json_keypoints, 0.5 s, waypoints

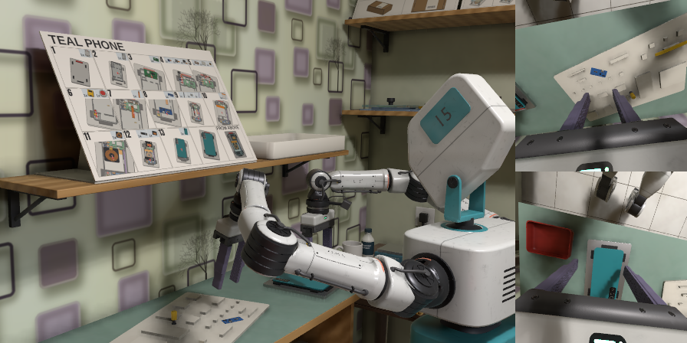R 507 15 61, -2 -1 -100, -28 96 0, 110. L 482 367 105, 27 7 -96, -21 98 1, 55. Base. Camera -555 1161 541, 75 -65 -13, -65 -76 1
{"right": {"points": [508.4, 15.8, 181.2, 524.8, -47.4, 61.3, 488.4, 77.4, 61.1]}, "left": {"points": [449.5, 359.4, 220.7, 474.2, 404.0, 105.8, 489.9, 330.7, 105.2]}, "base": [0.0, 0.0, 0.000]}

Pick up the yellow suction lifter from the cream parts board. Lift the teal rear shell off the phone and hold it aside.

{"right": {"points": [540.0, 44.1, 169.1, 560.4, -18.0, 49.4, 519.9, 105.5, 48.9]}, "left": {"points": [477.7, 453.1, 191.3, 512.6, 504.0, 81.8, 535.5, 432.7, 81.5]}}
